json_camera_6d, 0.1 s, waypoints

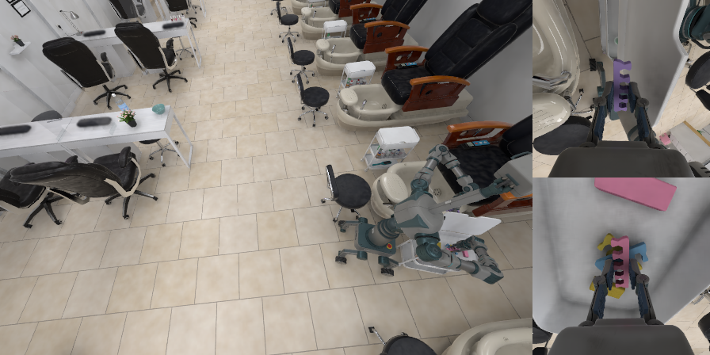R 1501 570 1609, 7 53 84, 9 84 -54, 24. L 1431 247 1542, 0 80 60, -21 59 -78, 23. Base. Camera 2299, -7 -53 -84
{"right": {"position": [1.501, 0.570, 1.609], "rotation": [0.993, -0.118, -0.010, 0.094, 0.838, -0.537], "gripper": 0.024}, "left": {"position": [1.431, 0.247, 1.542], "rotation": [0.978, 0.128, -0.166, -0.209, 0.591, -0.779], "gripper": 0.023}, "base": [0.000, 0.000, 0.000]}

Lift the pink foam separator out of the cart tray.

{"right": {"position": [1.500, 0.555, 1.585], "rotation": [0.993, -0.114, -0.005, 0.094, 0.840, -0.534], "gripper": 0.021}, "left": {"position": [1.431, 0.247, 1.542], "rotation": [0.975, 0.135, -0.177, -0.223, 0.592, -0.774], "gripper": 0.021}, "base": [0.000, 0.000, 0.000]}
